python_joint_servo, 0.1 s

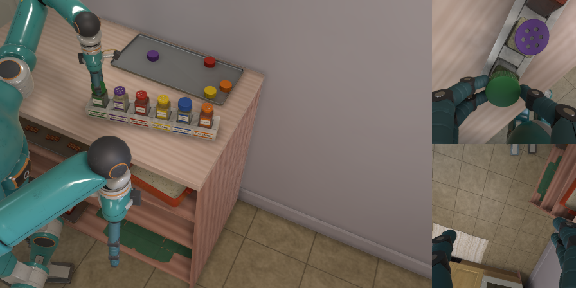R joints 158 72 -105 80 -56 105 128, 510 -252 1150, 0 0 -100, 0 100 0, 126, tips 0 -75 146, 12 74 147, -12 74 147. L joints 107 119 -55 138 -58 95 -23, 302 334 996, 0 0 -100, 30 -95 0, 36, tips 0 27 145, 12 -27 146, -12 -26 146. Torso joints 384. Base. Camera 666 -685 1947, 3 65 -76, 100 5 8
right.servo_j([2.760, 1.250, -1.836, 1.390, -0.972, 1.829, 2.241])
right.gripper.move(0.126)
right.move_thumb(0.000, -0.075, 0.146)
right.move_index(0.012, 0.074, 0.147)
right.move_middle(-0.012, 0.074, 0.147)
left.servo_j([1.862, 2.074, -0.962, 2.407, -1.015, 1.653, -0.410])
left.gripper.move(0.036)
left.move_thumb(0.000, 0.027, 0.145)
left.move_index(0.012, -0.027, 0.146)
left.move_middle(-0.012, -0.026, 0.146)
torso.move(0.384)
base.move(0.000, 0.000, 0.000)

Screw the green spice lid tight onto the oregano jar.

right.servo_j([2.760, 1.250, -1.836, 1.389, -0.972, 1.829, 2.240])
left.servo_j([1.868, 2.080, -0.965, 2.414, -1.012, 1.647, -0.865])
left.gripper.move(0.021)
left.move_thumb(0.000, 0.008, 0.139)
left.move_index(0.012, -0.009, 0.141)
left.move_middle(-0.012, -0.011, 0.142)
